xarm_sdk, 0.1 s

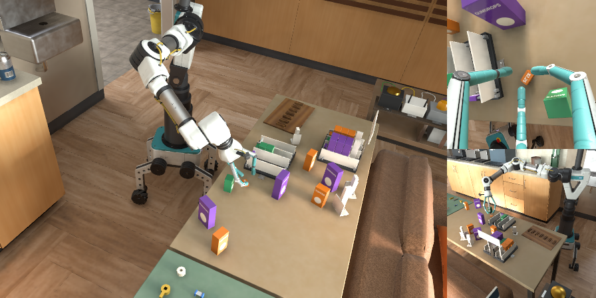R 388 -746 843, 46 21 -87, -79 -36 -50, 38, tips 0 -25 199, 22 13 199, -22 13 199. Base. Camera 309 -1765 1781, -1 78 -63, 99 8 8
arm.set_servo_cartesian([388.1, -745.8, 842.8, -150.0, 0.1, -65.6])
arm.set_gripper_position(184)
arm.move_thumb(0.0, -25.2, 199.2)
arm.move_index(22.3, 13.2, 199.3)
arm.move_middle(-21.7, 12.5, 199.1)
base.move(0.0, 0.0, 0.0)

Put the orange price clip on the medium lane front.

arm.set_servo_cartesian([388.1, -741.6, 837.0, -150.0, 0.2, -66.1])
arm.move_index(22.4, 13.1, 199.3)
arm.move_middle(-21.8, 12.5, 199.1)
